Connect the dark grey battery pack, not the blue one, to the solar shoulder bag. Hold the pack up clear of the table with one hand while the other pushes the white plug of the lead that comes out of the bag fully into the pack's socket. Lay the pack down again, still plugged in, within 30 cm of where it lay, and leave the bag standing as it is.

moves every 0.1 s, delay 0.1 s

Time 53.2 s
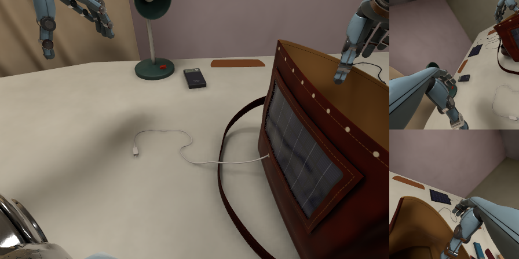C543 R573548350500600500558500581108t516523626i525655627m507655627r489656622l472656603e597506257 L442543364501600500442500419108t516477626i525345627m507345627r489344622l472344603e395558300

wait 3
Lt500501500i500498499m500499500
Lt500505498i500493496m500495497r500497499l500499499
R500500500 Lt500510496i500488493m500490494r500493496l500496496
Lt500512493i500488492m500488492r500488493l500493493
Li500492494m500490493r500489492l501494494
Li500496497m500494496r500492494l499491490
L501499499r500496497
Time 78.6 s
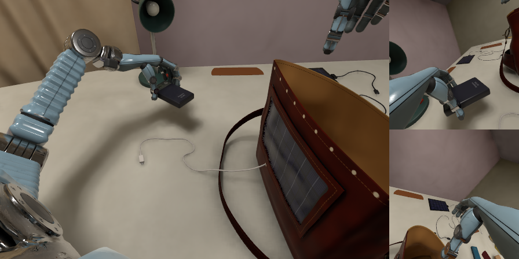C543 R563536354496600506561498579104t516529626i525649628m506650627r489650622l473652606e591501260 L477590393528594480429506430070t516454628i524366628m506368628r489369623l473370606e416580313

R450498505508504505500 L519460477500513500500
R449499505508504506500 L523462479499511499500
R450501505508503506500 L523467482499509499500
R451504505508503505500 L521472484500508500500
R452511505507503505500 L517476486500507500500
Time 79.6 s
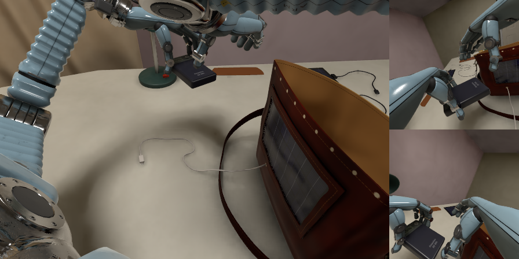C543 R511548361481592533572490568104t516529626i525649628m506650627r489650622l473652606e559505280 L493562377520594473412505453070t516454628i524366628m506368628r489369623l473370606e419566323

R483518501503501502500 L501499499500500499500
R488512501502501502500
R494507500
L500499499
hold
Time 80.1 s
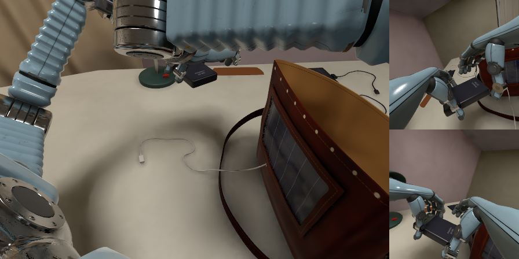C543 R504556362478590537574490567104t516529626i525649628m506650627r489650622l473652606e552510284 L494562377521594473412506453070t516454628i524366628m506368628r489369623l473370606e420566323

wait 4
R501499499
hold
hold
R499503501t500502500i500497500m500496500r500496500l500499501
R497508503500501500500t500503502i500495500m500495500r500495500l500495500
R496513505500502499500t500504500m500495500r500495500
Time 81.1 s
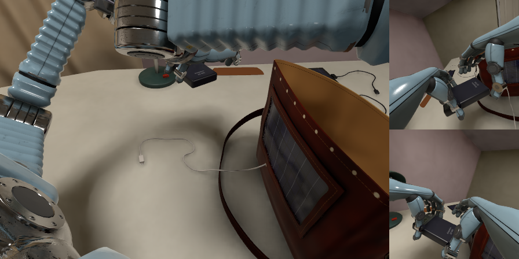C543 R504556362478590537574490567103t516529626i525648628m506649627r489650622l473652606e552511284 L494562377521594473412506453070t516454628i524366628m506368628r489369623l473370606e420566323

R494515506500502499500t500506500i500495500m500495500r500495500l500496499
R495513505i500495500m500495500r500495500l500496499
R497510503500501500500i500495500m500495500r500495500l500495500
Ri500495500m500495500r500495500l500495500
R500501500t500504499i500495500m500495500r500495500l499495500
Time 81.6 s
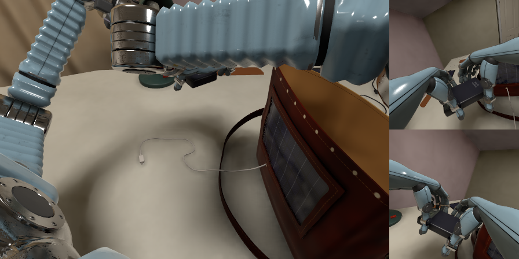C543 R502563365480591538576490565090t516533628i525640627m506640627r489641622l473643606e546515286 L494562377521594473412506453070t516454628i524366628m506368628r489369623l473370606e420566323

Ri500495500m500495500r500495500l500495500
Rt500497499i500495500m500495500r500495500l500495500
Rt500497499i500495500m500495500r500495500l500495500
Ri500501500m500495500r500495500l500496500
R500499499m500495500r500495500l500496500
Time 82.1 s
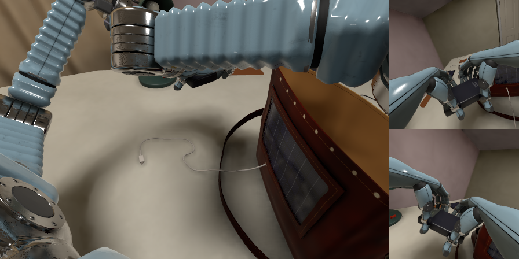C543 R502564365480591538576489565082t516534626i525633627m506632627r489632622l473634607e546515286 L494562377521594473412506453070t516454628i524366628m506368628r489369623l473370606e420566323

Rm500495500r500495500l500496500
Rt500506501i500495500m500498500r500497500l500498500
Rt500512502i500489501m500497500
Rt500517503i499486501m500495500r500497500
Rt500515502m500494500r500496500
Rt500515501i499486500m500491499l500498500
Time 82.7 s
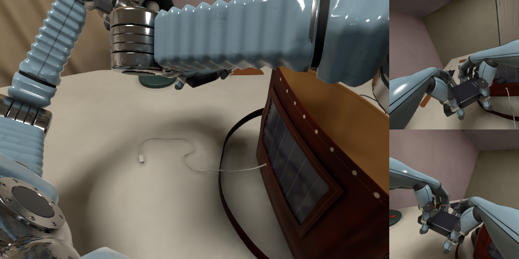C543 R502564365481591538576489564076t516539628i525633628m506630627r489628622l473630606e546515286 L494562377521594473412506453070t517454628i524366628m506368628r489369623l473370606e420566323

hold
Rt500513501 L500499499500500500500t500489501i500511501m500506500r499502500
Rt500513501 Lt500496500i500504500m500502500r500501500
Lt500501500i500499500m500499500r500499500l500499500
Lt500504500i500497500m500497500r501497500l500496500
Lt500505500i500495500m500495500r500495500l500495500
Lt500511499i500490500m500489500r500487500l500485500
L501500500t500509498i500492499m500491499r500489500
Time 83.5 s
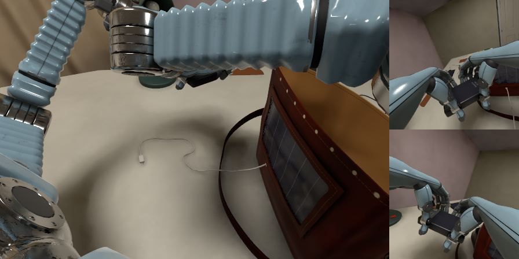C543 R502564365481591538576489565074t516540628i524633628m506630627r489628622l473628606e546515286 L493562377520594472412505453077t517458628i524363628m506364628r489366623l473366606e420566323

Li500497499m500495499l500492500
Lt500501499r500499499l500498500
Li500501500
L500499499
L498496503
L495493507
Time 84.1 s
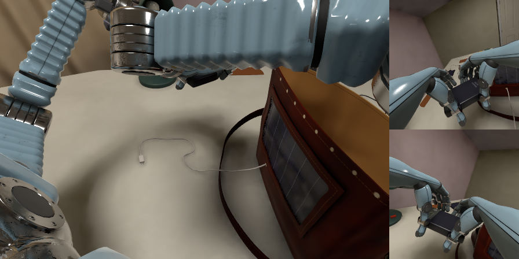C543 R502564365480591538576490565074t516540628i524633628m506630627r489628622l473628606e546515286 L494562377521594473412506453092t517465627i524357627m506356627r489356622l473353606e420566323

L491491513
L488490519
L484494525
L482499529
L483503527
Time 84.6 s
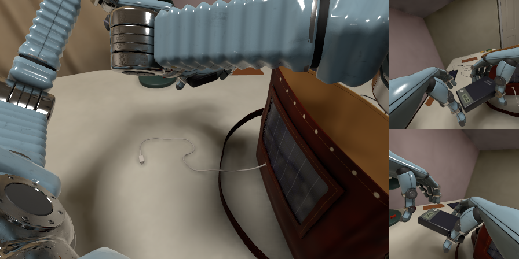C543 R502564365480591538576489565074t516540628i524633628m506630627r489628622l473628606e546515286 L487558388521594472412506453092t517465627i524357627m506356627r489356622l473353606e422560327

L485504523
L489503517
L493501511
L497501505
L499500501
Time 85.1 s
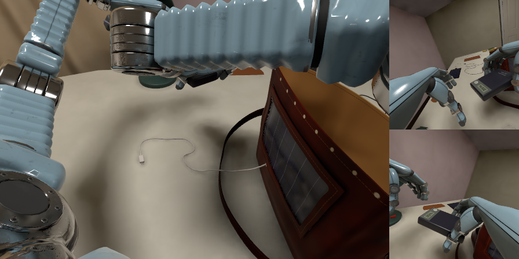C543 R502564365480591538576489565074t516540628i524633628m506630627r489628622l473628606e546515286 L480560398521594472412506453092t517465627i524357627m506356627r489356622l473353606e427555331

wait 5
L501499499
hold
hold
hold
L498504497t500488501i500512500m500512500r500512500l500512500
L495510495502501501500
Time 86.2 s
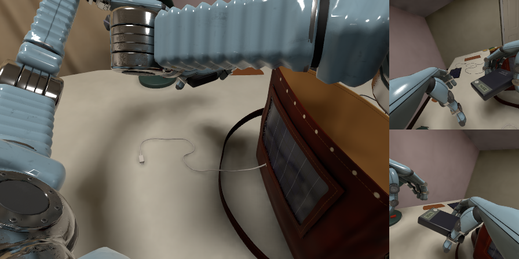C543 R502564365480591538576490565074t516540628i524633628m506630627r489628622l473628606e546515286 L480560398521594473412506453092t517465627i524357627m506356627r489356622l473353606e427554332

L492517492503502502500t500488501i500512500m500512500r500512500l500512500
L490522489503502502500t500488500i500512500m500512500r500512500l500511500
L487529487504503502500t500488499i500512500m500512500r500512500l500512500
L484535485505503503500t500488499i500512500m500512500r500512500l500512500
L483537484506503504500t500488499i500511500m500512500r500511500l500511500
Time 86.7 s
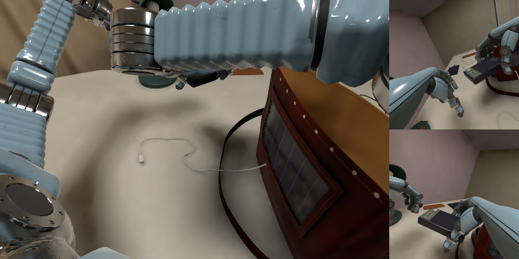C543 R502564365480591538576490565074t516540628i524633628m506630627r489628622l473628606e546515286 L475570394517596477410505456053t517446628i524377627m506376627r489376622l473373606e421562326

L483537482506504504500t499497500i500503500m500502500r500506500l500506500
L485536479505504504500t499496499i500504500m500504500r500504500l500503500
Rt500511501m500491500r500495501 L487535476505503504500t500496500i500503500l500501500
L489533472505503503500t501489499i500507500m500505500
L492530467504503503500t500497500i500502500m500501500
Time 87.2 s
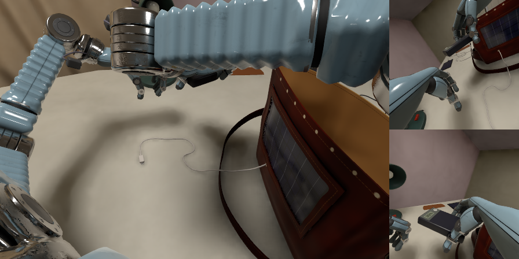C543 R502564365480591538576490565074t516540628i524633628m506630627r489628622l473628606e546515286 L466591383509599488408503462032t516435627i524386627m506386627r489386622l473383606e412575311

L495527464503503503500t500502500i500499500m500501500
L497525462503503502500
L498524462503503502500
L498523463503503502500
L499520467503502502500
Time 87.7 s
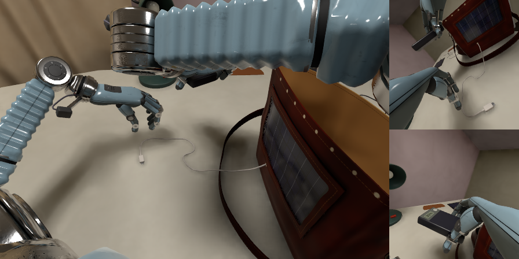C543 R502564365480591538576490565074t516540628i524632628m506630628r489627623l473628606e546515286 L462607364503600496406502467029t516434627i524388627m506388627r489386622l473384606e405587291

L499516473502502502500
L499512481
L500508487501501501500
hold
L500500498
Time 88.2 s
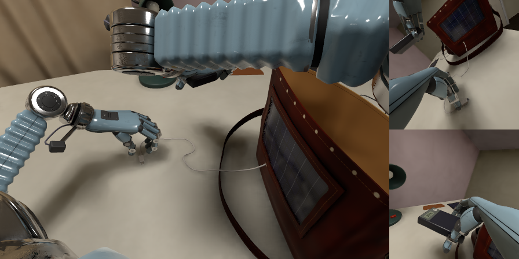C543 R502564365480591538576490565074t516540628i524632628m506630628r489627623l473628606e546515286 L462615351500600500405500469029t516434627i524388627m506388627r489386622l473384606e403591277

hold
hold
L500501500
L499503500499501500500
L499505500
L500505500
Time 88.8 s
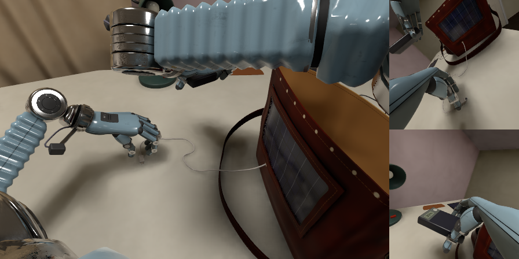C543 R502564365480591538576490565074t516540628i524632628m506630628r489627623l473628606e546515286 L461616351500600500405500470029t516434627i524388627m506388627r489386622l473384606e403591277

L500504500
L500504500
L500505500
L500505499
L500505499
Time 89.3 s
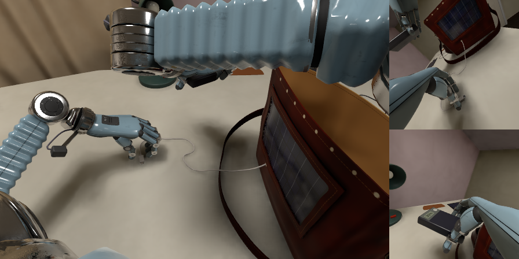C543 R502564365480591538576490565074t516540628i524632628m506630628r489627623l473628606e546515286 L461619351500600499405500470029t516434627i524388627m506388627r489386622l473384606e403592276

L501505499
L501505500
L500504500
L500504499
L500499499
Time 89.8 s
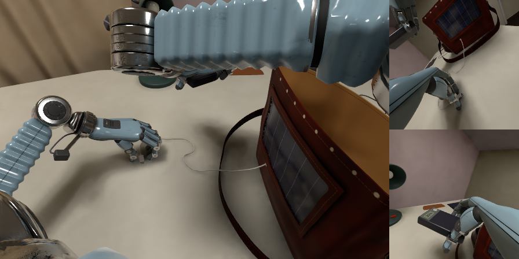C543 R502564365480591538576490565074t516540628i524632628m506630628r489627623l473628606e546515286 L461621351500600499405500470029t516434627i524388627m506388627r489386622l473384606e404593276

hold
Li501500501
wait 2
L500500500
L500501500t500496501i500505500m500505500r500505500l500505500
L500503500
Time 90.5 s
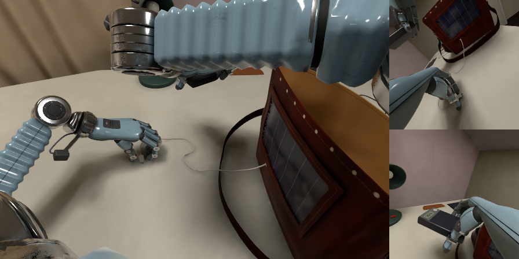C543 R502564365480591538576490565074t516540628i524632628m506630628r489627623l473628606e546515286 L461621351500600499405500470029t516434627i525388628m506388627r489386622l473384606e404593276

L500504499t500493499i499506500m500505500r500505500l500505500
Li499506500m500505500r500505500l500505500
Lm500505500r500505500l500505500
Li500505500m500505500r500505500l500505500
Li500504500m500505500r500505500l500505500
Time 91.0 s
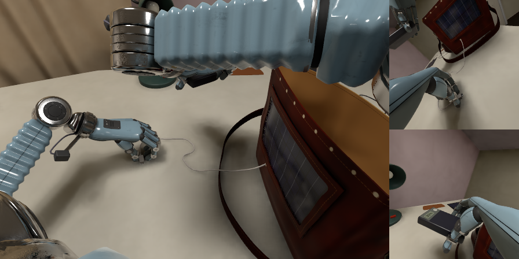C543 R502564365480591538576490565074t516540628i524632628m506630628r489627623l473628606e546515286 L461621351501600499405500470015t516427626i525394627m506396627r489394622l473392606e404593276

Lt500501500i500504500m501500500r500505500l500505500
L500504500t499500500i500500501r500505500l500504500
Lt500493499i500501500m500501500
R500500500 Lt500490497i499503499m499503499
Lt501488496i499505498m499504499
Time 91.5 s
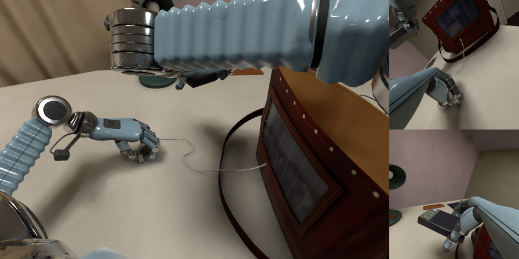C543 R502564365480591538576489565074t516540628i524632628m506630628r489627623l473628606e546515286 L461621351500600499405500470012t516426627i525397628m507397627r489402622l473399606e404593276

hold
L500501500t501488495i499508498m500506498
L500496501t502485494i499510498m500507498
L500488504
L500478508500498499500
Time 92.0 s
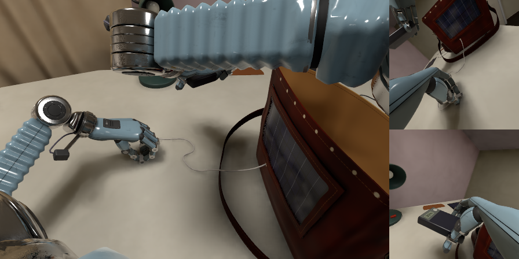C543 R502564365480591538576490565074t516540628i524632628m506630628r489627623l473628606e546515286 L461621351500600499405500470008t516422626i525397627m506397627r489402622l473399606e404593276

L502474515500497499500
L506473524501496498500
L508473530501494498500
L509474532501493498500
L509474532501494498500
